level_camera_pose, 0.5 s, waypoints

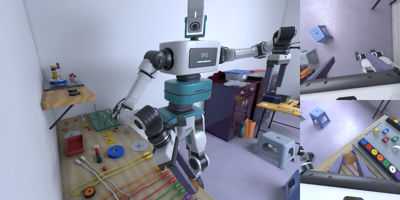R 121 404 359, 53 83 -15, -27 -1 -96, 47. L 651 197 758, 0 100 0, -87 0 -49, 128. Base. Camera 515, -1 32 95, 100 3 0
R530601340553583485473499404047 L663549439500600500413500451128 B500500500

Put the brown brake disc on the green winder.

R557584355554583485474500404038
